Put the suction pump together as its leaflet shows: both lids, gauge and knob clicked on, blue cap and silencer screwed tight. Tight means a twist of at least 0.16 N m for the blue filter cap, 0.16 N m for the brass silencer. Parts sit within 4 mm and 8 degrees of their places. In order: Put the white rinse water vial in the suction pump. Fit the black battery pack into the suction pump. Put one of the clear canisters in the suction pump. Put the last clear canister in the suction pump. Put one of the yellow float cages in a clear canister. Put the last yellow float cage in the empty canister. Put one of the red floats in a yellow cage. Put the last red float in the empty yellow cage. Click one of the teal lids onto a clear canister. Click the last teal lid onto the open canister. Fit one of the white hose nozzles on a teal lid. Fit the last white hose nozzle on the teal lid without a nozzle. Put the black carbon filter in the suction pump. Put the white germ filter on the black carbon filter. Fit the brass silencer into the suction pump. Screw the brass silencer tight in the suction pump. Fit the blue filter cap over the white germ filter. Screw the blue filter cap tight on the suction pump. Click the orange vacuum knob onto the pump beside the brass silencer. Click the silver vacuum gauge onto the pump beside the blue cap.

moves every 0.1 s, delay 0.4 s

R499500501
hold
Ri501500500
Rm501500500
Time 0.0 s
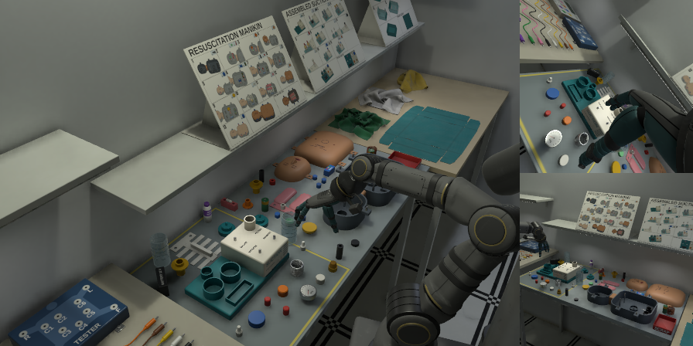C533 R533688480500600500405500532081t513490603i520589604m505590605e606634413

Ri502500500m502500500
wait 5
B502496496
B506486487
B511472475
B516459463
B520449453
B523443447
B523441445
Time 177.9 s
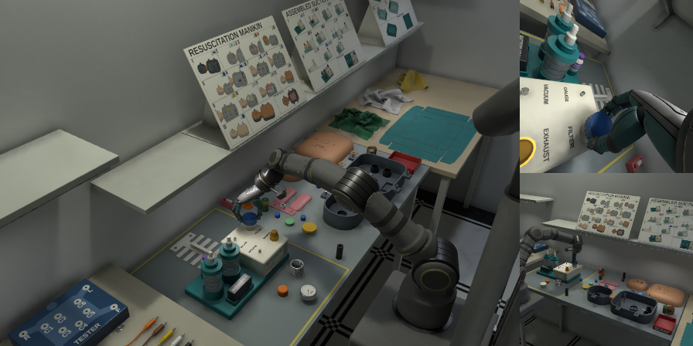C533 R487721529502600499401502510039t512509605i520561605m506561605e552651467

R503500501501574500500
R502500500502574500500
R502500500502575499500
R502500500502575499500
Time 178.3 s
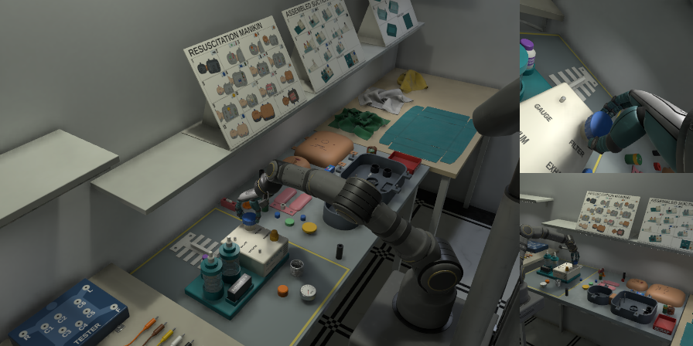C533 R488721530501600496427504568039t512510605i520562605m506562605e547655449

R502501499501572499500t502513498i499494499m499493498
R503501499501555499500t501505500i500498500m500497500
R503501499501535499500t501499500i500501500m501500500
Rt501499500i500501500m501501500
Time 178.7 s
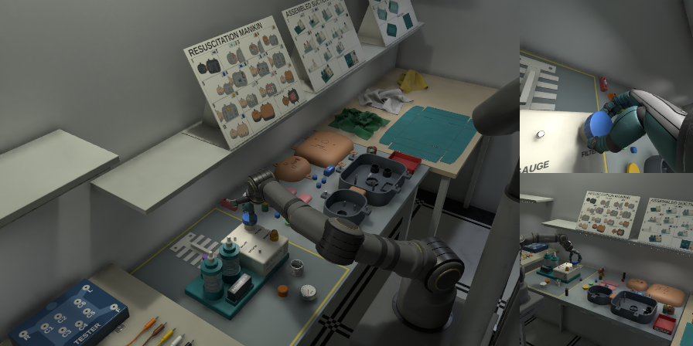C533 R488721530498600496498504600039t512510605i520561605m506562605e538674443

Rt501498500i500502500m500502500
Rt501498500i500502500m500502500
Rt501495500i500507500m499507500
Rt501494500i500511500m499510500
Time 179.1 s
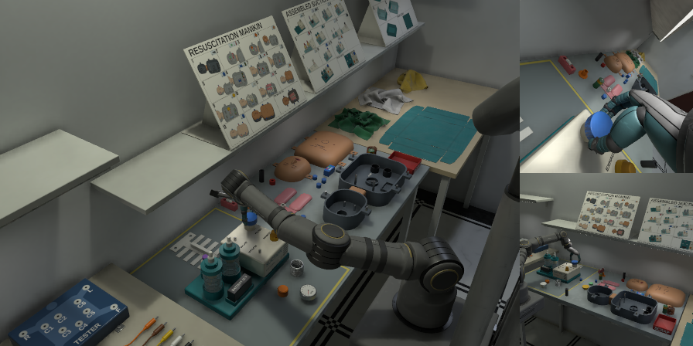C533 R489721530498600499552502585042t511509605i521563605m506563605e536681454

Rt500497500i499509500
hold
R500499501500488500500t500501500e499500487
R499499501500466500500
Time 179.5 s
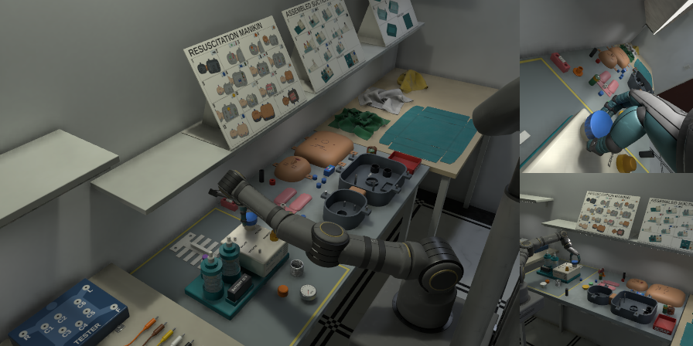C533 R489721530498600499555502584053t513504605i521570605m506570605e536681455

R498499501500446500500
R499499500501433500500e513463457
R500500500501428500500
R501500500502426500500
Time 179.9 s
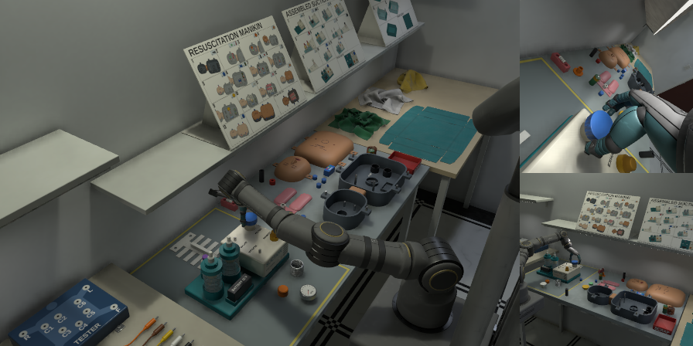C533 R489721530498600498550502586058t513503605i520575605m505575605e536680451

R502501500502426500500e534431526
R502500499502426501500
R501499499502426501500
R499496499501425502500e526475562
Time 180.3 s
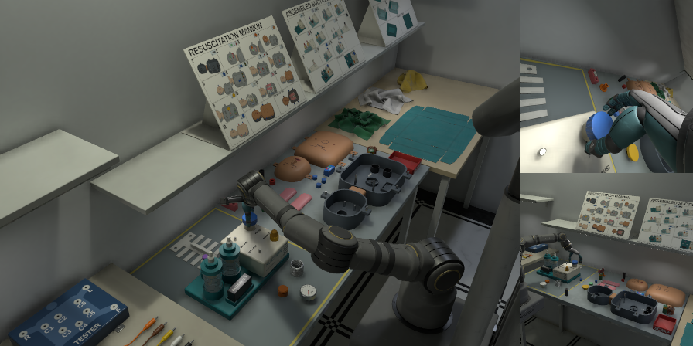C533 R488721530500600497473503596058t513504605i520575605m505575605e541666442

R498495500501425503500e515497561
R499495500500425503500e505516560
R500497501499425503500t500504500i500495500m500495500e499532561
R501498501499425502500
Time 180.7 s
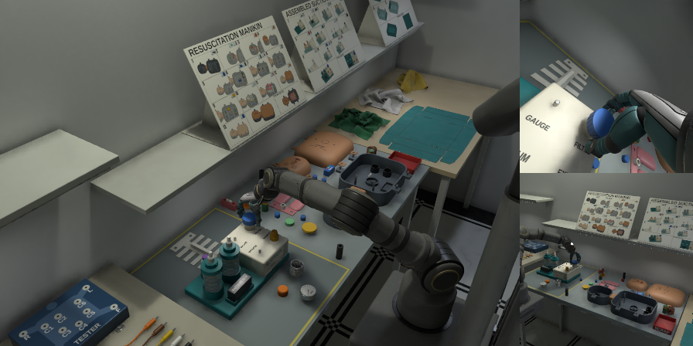C533 R489722529502600498417503556058t513504605i520575605m505575605e551650458

R503499501499437501500t500504500m500495500
R504500501499458501500t500504500i500495500m500495500
Rt500504500i500495500m500495500
Rt500504500i500495500m500495500
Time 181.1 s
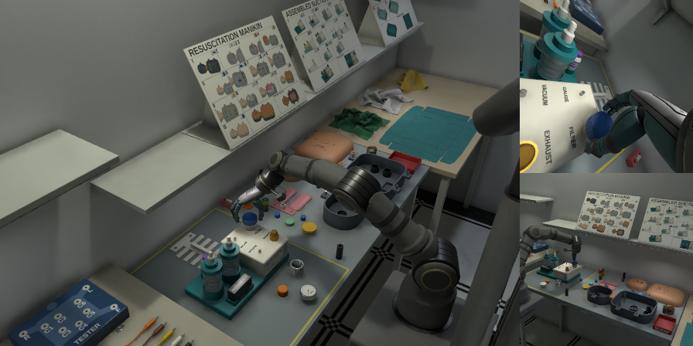C533 R487721529501600501402501479054t513505605i520572605m505572605e552657476

Rt500504500i500495500m500495500
Rt500499500i500495500m500495500
R501500501499504500500t500503500i500499500m500499500
R501500501499522500500t501510499i500496499m500497499
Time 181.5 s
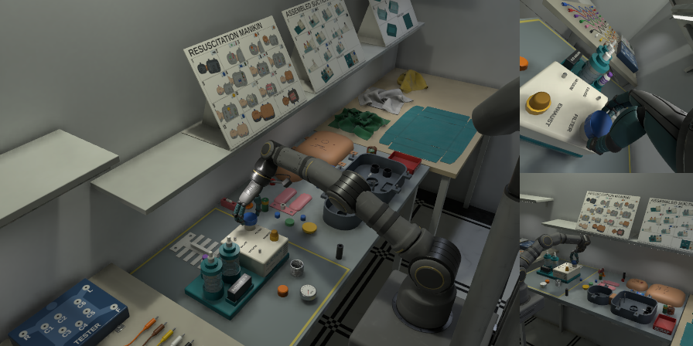C533 R488721529500600501422500437044t513510605i520566605m505566605e552665485

R501500501500542500500t501517498i500494499m500494498
R501500500500559499500t501517498i499492499m500492498e504453449
R501499499500567499500t501517497i499490499m500491498
R501500499500570500500
